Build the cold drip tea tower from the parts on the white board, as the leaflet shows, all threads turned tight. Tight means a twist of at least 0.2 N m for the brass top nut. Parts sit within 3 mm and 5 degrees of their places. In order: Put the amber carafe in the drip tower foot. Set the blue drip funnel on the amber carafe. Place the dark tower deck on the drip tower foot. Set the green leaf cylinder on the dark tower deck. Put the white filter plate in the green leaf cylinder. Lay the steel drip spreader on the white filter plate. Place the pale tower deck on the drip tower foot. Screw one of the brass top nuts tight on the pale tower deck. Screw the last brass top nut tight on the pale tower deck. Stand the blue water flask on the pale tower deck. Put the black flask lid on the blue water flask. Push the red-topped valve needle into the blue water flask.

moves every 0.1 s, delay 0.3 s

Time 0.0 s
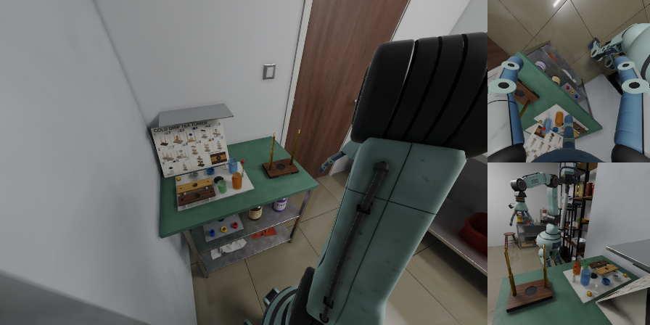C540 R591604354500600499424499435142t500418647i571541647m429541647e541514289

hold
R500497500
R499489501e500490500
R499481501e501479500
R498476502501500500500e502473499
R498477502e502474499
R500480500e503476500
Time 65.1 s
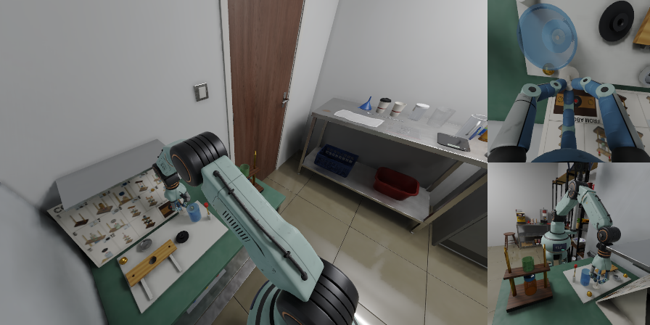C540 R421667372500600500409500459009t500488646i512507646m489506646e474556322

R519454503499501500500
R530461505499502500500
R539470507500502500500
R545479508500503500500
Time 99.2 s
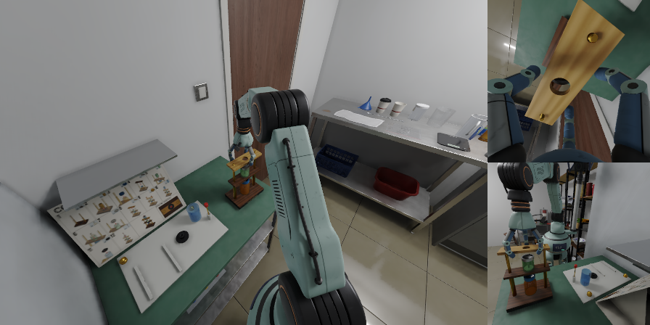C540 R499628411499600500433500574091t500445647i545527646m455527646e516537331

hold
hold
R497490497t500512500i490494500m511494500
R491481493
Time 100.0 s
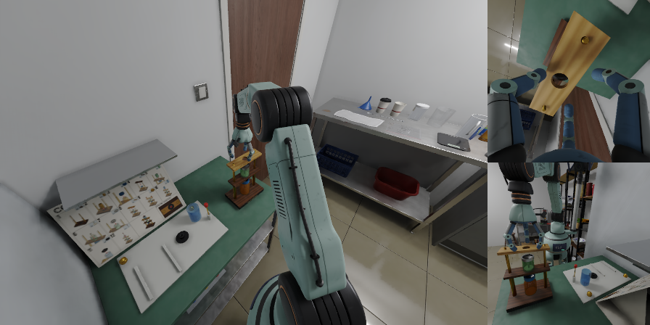C540 R496620409499600500433500574071t500457647i538522647m463522646e515533326

R456504467t500503499i497498499m503498499
R456508467499498501500t500506498i493495498m507496498
R457514468499497501500t500501500i499499500m501499500
R459519469500496500500t500504499i495497499m505497499
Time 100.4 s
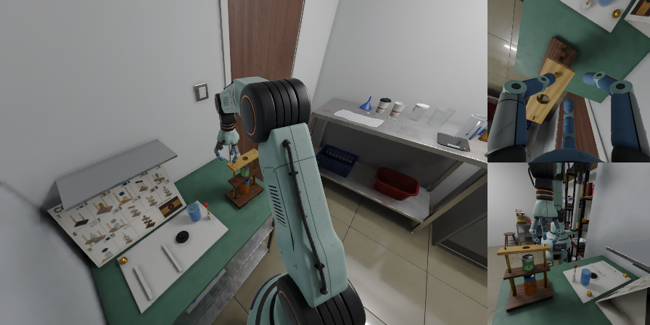C540 R478618396500600500433500574045t500471647i527516647m474515646e509529318

R460522470500496500500t500500501i500500501m500500501
R460524470500496501500t500501500i497499500m502499500
R460525470500495501500t500498501i501501501m498501501
R461525470499495500500t500499501m499500501
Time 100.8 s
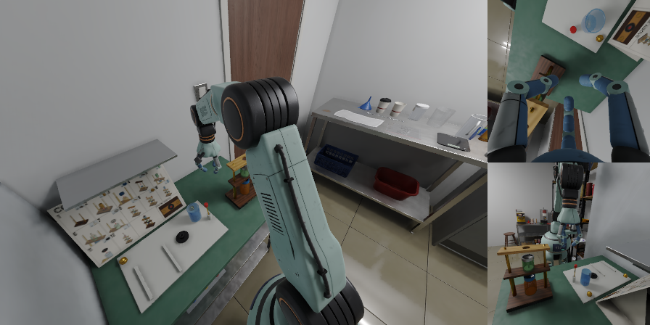C540 R460625382500600500429500571037t500474645i523513646m478513645e501529314

R461524470499495500500
R461524470500495501500
R461524470500495501500
R461525470500495500500
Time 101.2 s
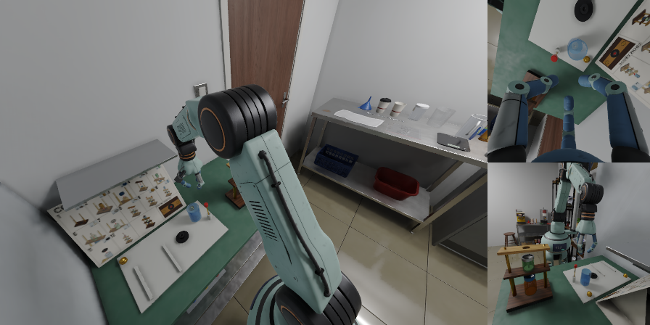C540 R442636369500600500425500566038t500473647i523514646m477513646e491532312

R460525470500495500500
R460525469500495501500
R461524470500496501500
R461524470500496501500
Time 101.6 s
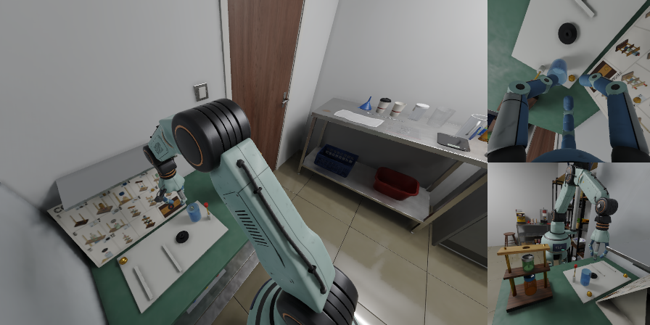C540 R425646356500600500420500560039t500473647i523514647m476513647e480539309

R461524471500495500500
R461524470500495500500
R460525470500495501500
R460525470500495501500
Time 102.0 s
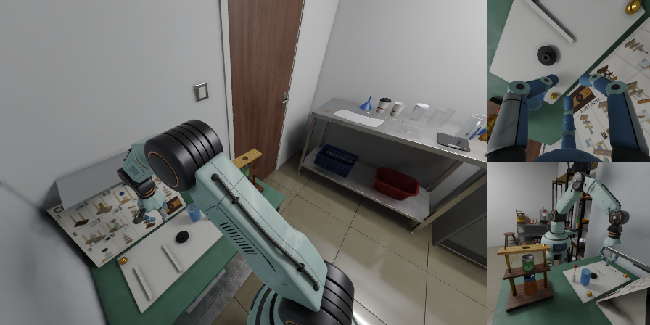C540 R407657343500600500416500554039t500473647i524514647m476513647e468548306

R461525470500495501500
R461524470500495501500
R464522472500496501500
R468520475500496501500
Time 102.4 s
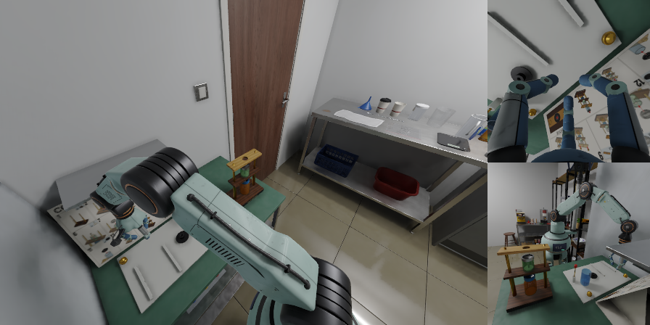C540 R389668330501600500412500548039t500473647i524514647m476513647e456562301

R477515482
R487509490499498500500
R494504496
R497502498
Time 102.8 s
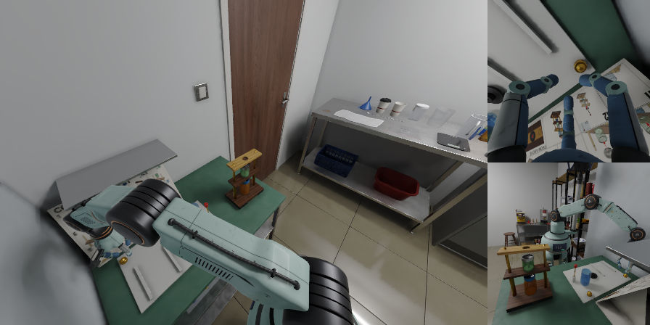C540 R374677319500600500409500542039t500473647i524514647m476513647e448576295

R498501498
hold
hold
hold
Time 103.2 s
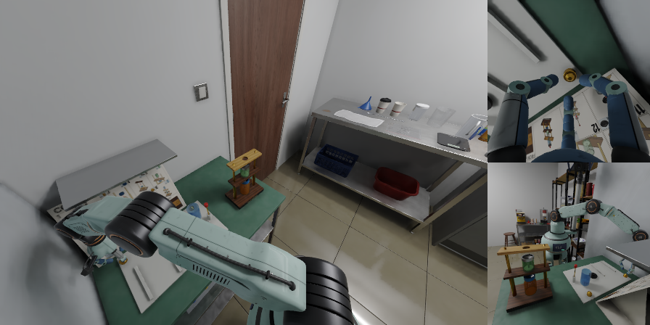C540 R372679317500600500409500541039t500473647i524514647m476513647e446579295

R499506501
R499514501
R499519500501500501500
R499519500
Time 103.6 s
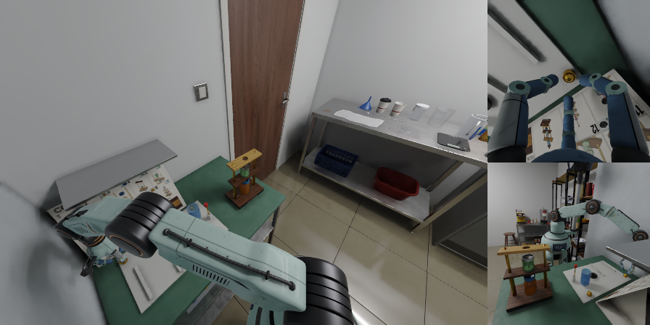C540 R371680317500600500409500541039t500473647i524514647m476513647e446580295

R500515500500500500500
R500509500
R500505500
R500502500
